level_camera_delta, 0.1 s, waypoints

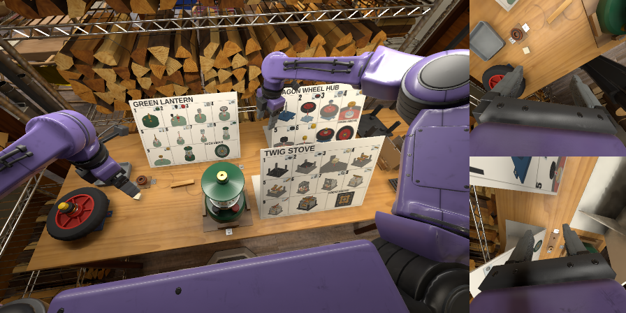R 119 490 486, 0 100 0, 53 0 -85, 58. L -322 463 217, 0 100 0, 79 0 -61, 94. Base. Camera 713, 0 84 55, 100 0 0

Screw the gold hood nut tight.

R500500500500501499500 L420522481500466501500 B500500501
